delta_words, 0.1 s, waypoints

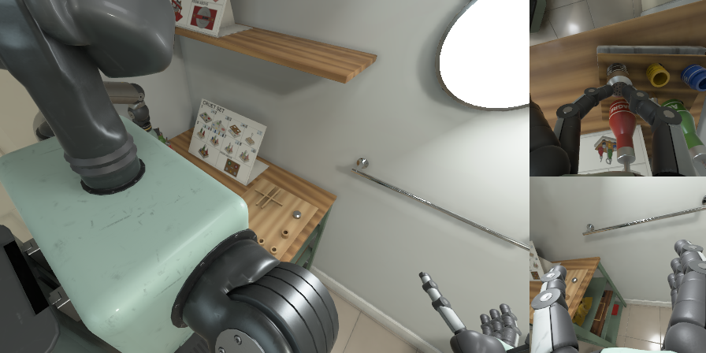R 412 498 191, 32 21 92, 90 25 -37, 126, tips 0 -75 145, 23 74 147, 0 74 147, -23 74 147. L -495 736 912, -2 100 3, -58 -3 81, 9, tips 0 14 146, 23 -103 129, 0 -13 147, -23 -101 130. Base. Camera 851, 3 68 73, 100 -4 0

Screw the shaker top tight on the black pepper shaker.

R away 1 ccw 1i500500500m500500500r500500500 L right 2 up 12 away 1 tipaway 0 open 6t500507498i500500500m500497498r500499499 B500500500
